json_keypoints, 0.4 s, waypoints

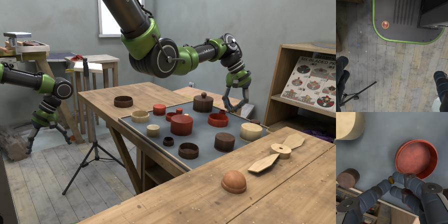R 686 -194 876, -1 3 -100, -56 83 2, 0, tips 0 -10 145, 12 9 148, -12 3 145. L 101 221 699, 0 0 -100, -100 0 0, 126, tips 0 75 145, 12 -74 147, -12 -74 147. Base. Camera -68 -714 1196, 59 72 -37, 78 -62 4
{"right": {"points": [686.7, -197.3, 995.5, 691.7, -202.5, 875.3, 680.5, -186.0, 875.8], "thumb": [0.0, -9.6, 145.4], "index": [11.5, 8.9, 147.9], "middle": [-11.5, 2.9, 145.1]}, "left": {"points": [101.3, 221.6, 819.5, 28.2, 221.3, 699.5, 174.3, 221.2, 699.5], "thumb": [0.0, 75.2, 145.4], "index": [11.5, -74.0, 146.6], "middle": [-11.5, -74.0, 146.6]}, "base": [0.0, 0.0, 0.000]}

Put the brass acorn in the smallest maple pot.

{"right": {"points": [618.1, -270.9, 997.3, 613.6, -271.8, 877.0, 612.1, -251.9, 878.5], "thumb": [0.0, -5.2, 143.7], "index": [11.5, 1.8, 145.4], "middle": [-11.5, 2.7, 145.1]}, "left": {"points": [101.4, 221.8, 819.3, 28.4, 221.4, 699.3, 174.5, 221.4, 699.4], "index": [11.5, -74.1, 146.5], "middle": [-11.5, -74.1, 146.5]}, "base": [0.2, -0.1, 0.000]}
